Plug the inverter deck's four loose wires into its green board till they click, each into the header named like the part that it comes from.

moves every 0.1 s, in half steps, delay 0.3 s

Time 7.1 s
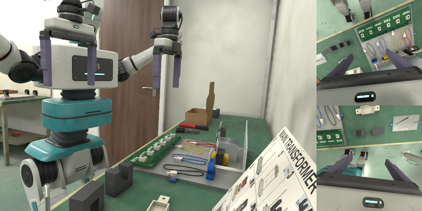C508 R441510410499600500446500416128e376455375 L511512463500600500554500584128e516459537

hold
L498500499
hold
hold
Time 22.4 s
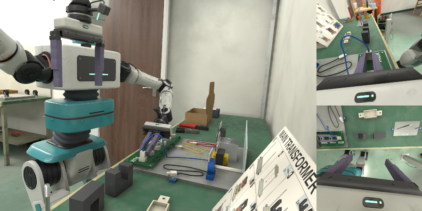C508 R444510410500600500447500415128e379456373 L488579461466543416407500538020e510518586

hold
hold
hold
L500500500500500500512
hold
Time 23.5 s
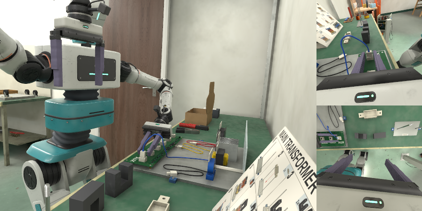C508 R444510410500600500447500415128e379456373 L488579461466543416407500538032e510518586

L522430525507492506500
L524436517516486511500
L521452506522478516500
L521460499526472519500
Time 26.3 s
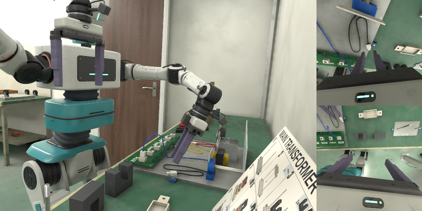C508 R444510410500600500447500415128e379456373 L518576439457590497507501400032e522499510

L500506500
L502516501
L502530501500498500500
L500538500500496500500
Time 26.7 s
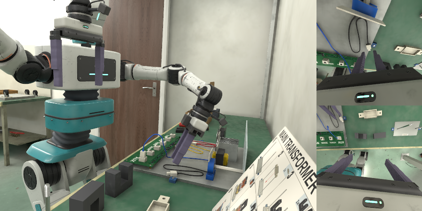C508 R444510410500600500447500415128e379456373 L518576439458591497507500400032e522499510

L500538500
L500532500
L500522500
L500514500
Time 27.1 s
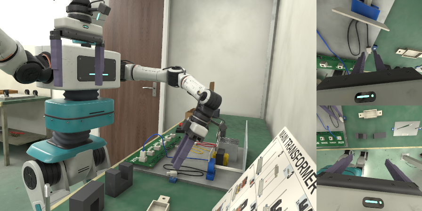C508 R444510410500600500447500415128e379456373 L518583439458591496509500400032e521504509

hold
hold
L500500500501500498468
hold
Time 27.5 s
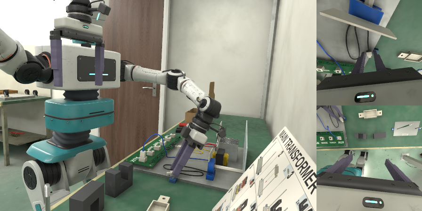C508 R444510410500600500447500415128e379456373 L518587439458591496509500400032e521506509

L502500501500500500500
hold
hold
hold
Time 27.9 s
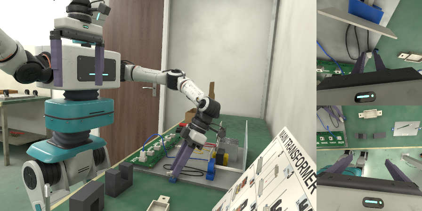C508 R444510410500600500447500415128e379456373 L518588439458591497509500400032e521505509

hold
hold
L500484500
L499462502
L498436508497504497500
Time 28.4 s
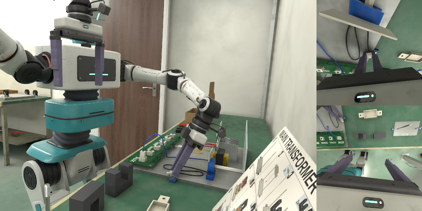C508 R444510410500600500447500415128e379456373 L518587439458591497509500400020e521505509

L496418514491510494500
L496410522481522487500
L492412529470534480500
L491422535463540475500
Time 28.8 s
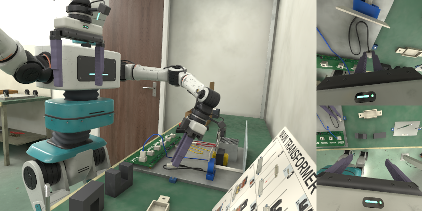C508 R444510410500600500447500415128e379456373 L518575440461592495505497400020e523497515

L489432541462542473500
L485442548462544473500
L483450554460544473500e492486622
L482462559460544473500
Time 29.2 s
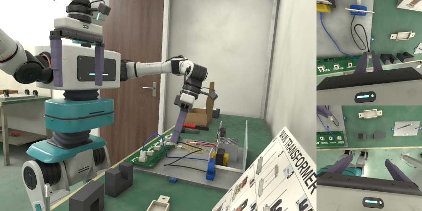C508 R444510410500600500447500415128e379456373 L516557448476595479475473407020e527486537

L481470563462544471500
L480478565462544471500
L480486567462544473500
L480496567462544473500
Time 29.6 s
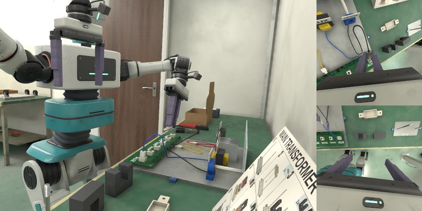C508 R444510410500600500447500415128e379456373 L512547462487588454435457437020e523487565

L480506567462544471500
L483512562462542471500
L484518558466542474500
L486526552467540477500
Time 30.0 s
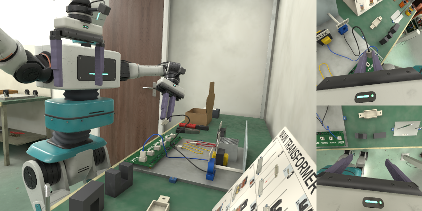C508 R444510410500600500447500415128e379456373 L508547477486574434411461475020e507496593

L487530546467536477500
L488534544468536475500
L489540541468536473500
L490546537469536475500
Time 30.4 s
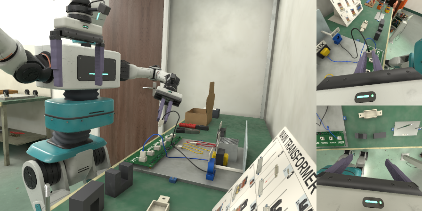C508 R444510410500600500447500415128e379456373 L505552487479560423404474506020e490499607

L492554529476528481500
L492558521483520485500
L495550511492512492500
L499536504
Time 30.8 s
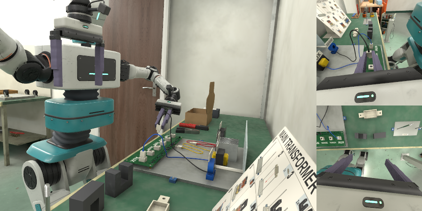C508 R444510410500600500447500415128e379456373 L503562495469546417406494533020e487499609

L499520502501500498500
hold
hold
hold
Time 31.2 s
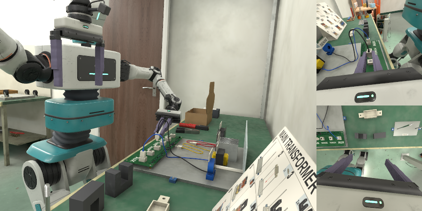C508 R444510410500600500447500415128e379456373 L502570497466544417407499537020e491500606

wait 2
L500502500
L501506498
L502510499
L502512501
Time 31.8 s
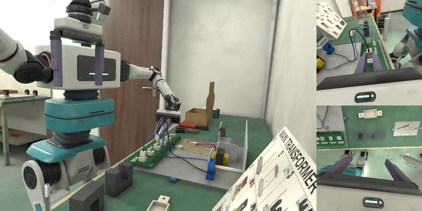C508 R444510410500600500447500415128e379456373 L502570497467545417407500537020e491500606

L500512500
L500512500
L500512500
L500510500
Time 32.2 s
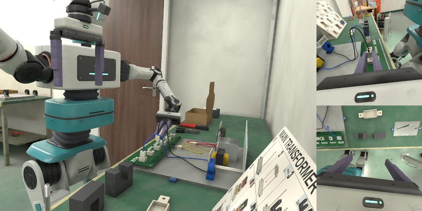C508 R444510410500600500447500415128e379456373 L503573496467545417407500537020e492500605

L500510500
L500512500
L500512500
L500510500
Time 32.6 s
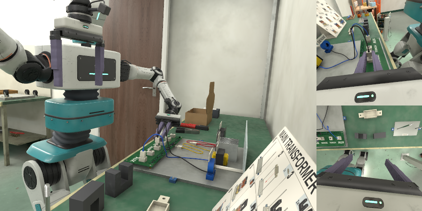C508 R444510410500600500447500415128e379456373 L503576496467545417407500537020e494501605

L500512500
L500516500
L499520502502502499500
L499520502
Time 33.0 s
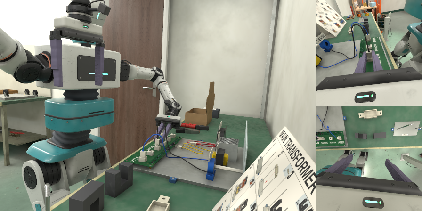C508 R443510410500600500447500415128e379455373 L503577496467544417407500537020e495501604

L501524502505500497500
L501528502507498498500
L501532502509498498500
L501528502
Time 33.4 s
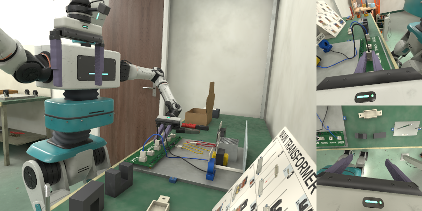C508 R443510410500600500447500415128e379455373 L503578497466543416408501538020e496502603

hold
hold
L501516502507500498500
L502508501502500499500
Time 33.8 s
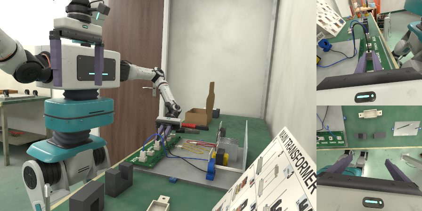C508 R443510410500600500447500415128e379456373 L503579497466543416407500538020e496502603

L500502500500500500500
L500496500499500502500
hold
hold
hold
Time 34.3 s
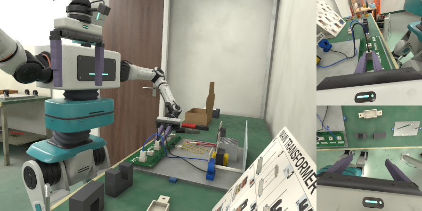C508 R444510410500600500447500415128e379456373 L503579497466542416407500538020e496502603

L500500500500500500500
hold
hold
hold
L500500500500500500512
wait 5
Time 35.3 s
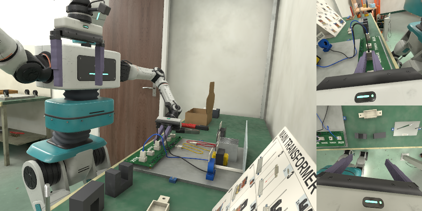C508 R444510410500600500447500415128e379455373 L503579497466543416407500538031e496502603

L501496504
L507486512
L515474523501498502500
L529464539507492504500
L539458546521486508500
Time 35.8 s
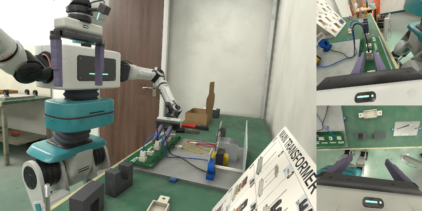C508 R444510410500600500447500415128e379456373 L503578497466543416407500538032e495501604

L544460545536474514500
L549468542547466519500
L554474539552462522500
L558480539552460522500
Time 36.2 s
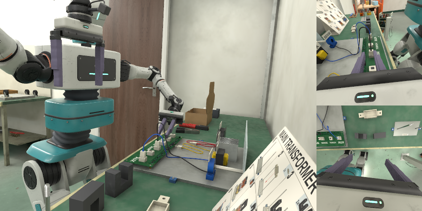C508 R444510410500600500447500415128e379456373 L510570506471551419405492529032e484498610

L560484537552458520500
L561488533552460520500
L564492532552460522500
L562498529552460522500
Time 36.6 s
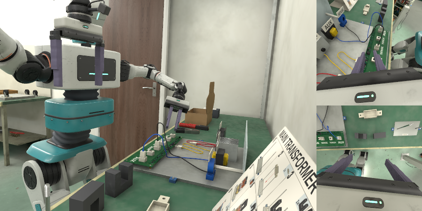C508 R444510410500600500447500415128e379456373 L522564515482575437404473494032e484496610

L559504528554460521500
L555508525554460521500
L552516522554460521500e579506422
L547522519553460519500
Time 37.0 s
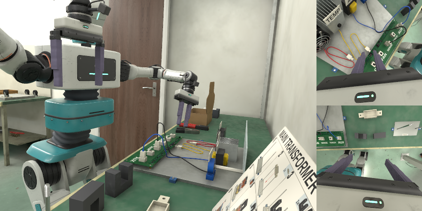C508 R444510410500600500447500415128e379455373 L537563522483594470419469450032e500499600

L539526517553462519500
L530532512549466519500
L523536508539472515500
L515538506528480510500
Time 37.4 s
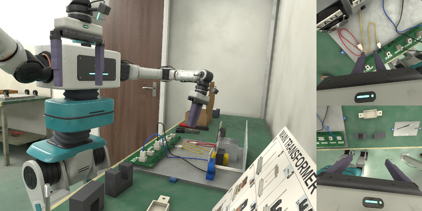C508 R444510410500600500447500415128e379455373 L547566526474596498440482422032e516501581

L507534504515488504500
L503526503
hold
L500504500
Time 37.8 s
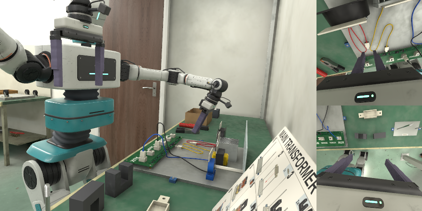C508 R444510410500600500447500415128e379455373 L551574528462591517458499409032e523504568

hold
hold
L500508500
L500516500
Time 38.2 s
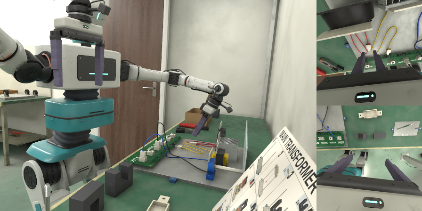C508 R444510410500600500447500415128e379455373 L551576528462591517458500409032e523504568

L500528500
L502538501
L502538501
L500530500
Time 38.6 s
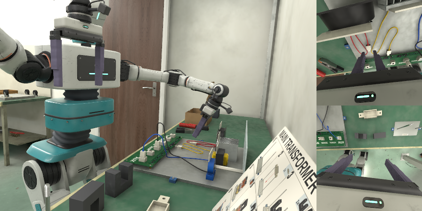C508 R444510410500600500447500415128e379455373 L551580528462591517458500409032e523506567

L500520500
L500514500
hold
hold
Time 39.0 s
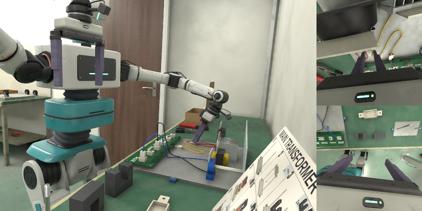C508 R444510410500600500447500415128e379455373 L551586528462591517458500409032e523508566

L500500500500500500468
hold
hold
hold
hold
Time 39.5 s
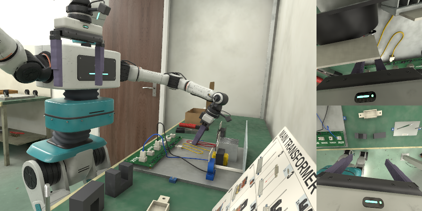C508 R444510410500600500447500415128e379455373 L551587529462591517458500409032e523509566

hold
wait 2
L500484500
L497468497498502499500
L489452493489508495500
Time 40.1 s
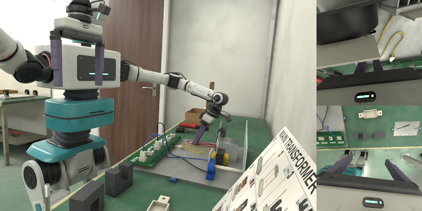C508 R444510410500600500447500415128e379455373 L551587529462591517458500409020e523509566

L480442490477516492500
L471442486464526488500
L463448482455534484500
L458454480451538483500
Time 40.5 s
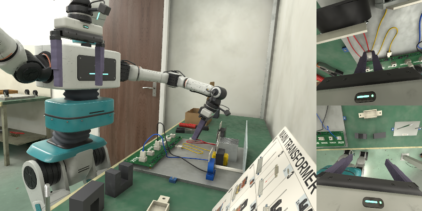C508 R444510410500600500447500415128e379455373 L549578527467594512452494412020e520505573

L452462479449538482500
L448470478449538482500
L446474477449538482500
L444480479449538482500
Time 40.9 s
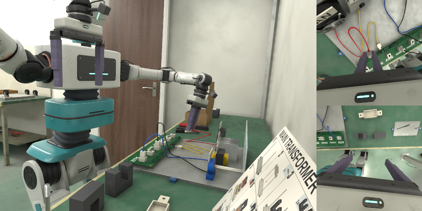C508 R444510410500600500447500415128e379455373 L540568523480597485428475435020e507501593

L443486480449540482500
L445492483449540482500e427490547
L446498483449538482500e437498535
L448504484449538482500
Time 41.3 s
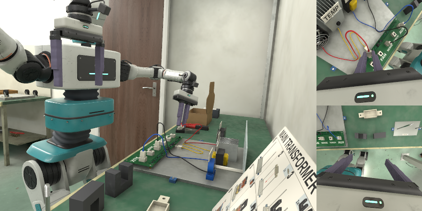C508 R444510410500600500447500415128e379455373 L528563518485587454410469471020e490497607

L451508489449540480500
L458514493451538481500
L466518495453536481500
L474520497461530483500
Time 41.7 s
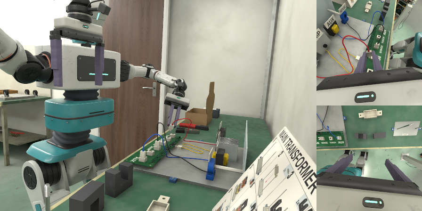C508 R444510410500600500447500415128e379456373 L516563515479567429403478509020e479496613

L482520497471524486500
L488520499482516491500
L492520500
L496514499498502499500
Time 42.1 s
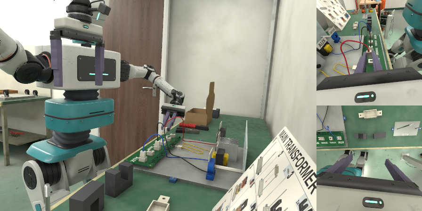C508 R444510410500600500447500415128e379456373 L510568514467546417407498536020e482498611

hold
hold
hold
hold
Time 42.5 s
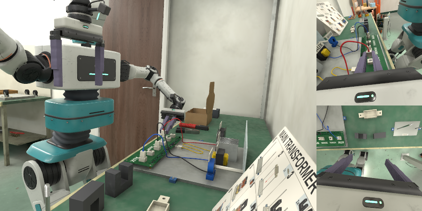C508 R444510410500600500447500415128e379456373 L510571514466544417407499537020e484499610

L500500500
L500504500
L500510500
L500512500501500498500
L500510500
L500510500
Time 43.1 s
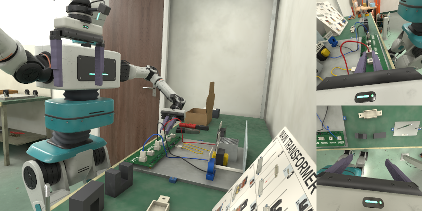C508 R444510410500600500447500415128e379456373 L510571514466544417407499537020e485499610

L500512500
L500512500
L499512502
L500512500
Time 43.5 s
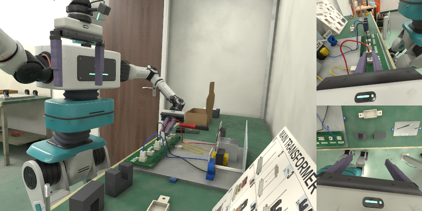C508 R444510410500600500447500415128e379456373 L510574514467545417407500537020e486499609

L500512500
L500510500
L500512500
L500516500
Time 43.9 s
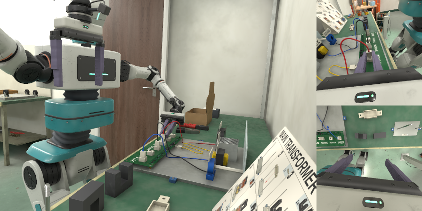C508 R444510410500600500447500415128e379456373 L510576514467545417407500537020e487500609

L499518502502500499500
L499518502
L499522502505500497500
L499526502507500498500
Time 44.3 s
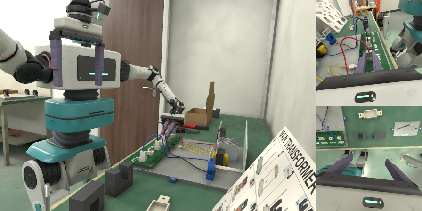C508 R443510410500600500447500415128e379456373 L510578514466544417407500537020e489500608

L499530502509500498500
L501534502
hold
hold
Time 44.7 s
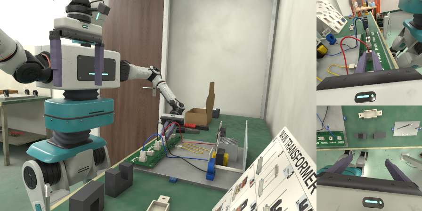C508 R443510410500600500447500415128e379456373 L510579514466544417407501538020e490500607

hold
L499516502507498498500
L499508502502498499500
L500500500500500500500
L500496500500500500500
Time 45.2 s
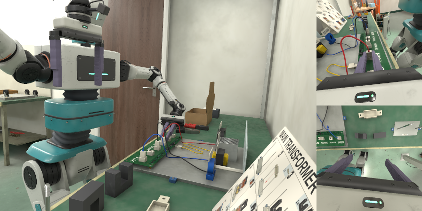C508 R443510410500600500447500415128e379456373 L510579514466543416407500538020e490500607

hold
hold
L500500500500500500500
hold
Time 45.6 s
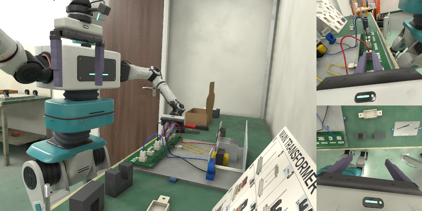C508 R444510410500600500447500415128e379456373 L510579514466543416407500537020e489500607

hold
hold
L500500500500500500512
hold
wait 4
